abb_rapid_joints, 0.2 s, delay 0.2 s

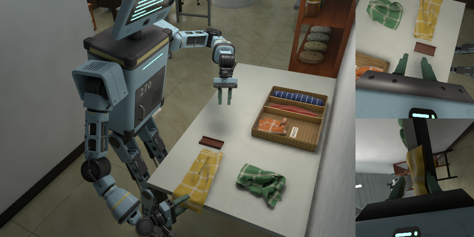R joints 16 34 -12 58 139 -74 -31, 419 -311 794, 48 88 1, 1 0 -100, 52. L joints 78 63 -74 124 86 -56 -30, 404 167 1004, 18 -56 -81, -98 -10 -16, 35. Torso joints 497. Base. Camera 809 -987 1825, -41 69 -60, 88 46 -7
T_ROB_R: MoveAbsJ [16.1,33.8,-11.8,58.3,138.9,-73.8,-30.9], vmax, fine, tool0;
T_ROB_R: g_MoveTo 52.3;
T_ROB_L: MoveAbsJ [77.6,62.7,-73.7,124.4,85.8,-56.0,-29.7], vmax, fine, tool0;
T_ROB_L: g_MoveTo 34.8;
Set_torso [497.0];
Set_base [0.0,0.0,0.0];

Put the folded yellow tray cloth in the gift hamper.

T_ROB_R: MoveAbsJ [16.1,34.5,-11.3,58.2,139.2,-74.4,-30.4], vmax, fine, tool0;
T_ROB_R: g_MoveTo 40.3;
Set_base [0.0,0.2,0.0];
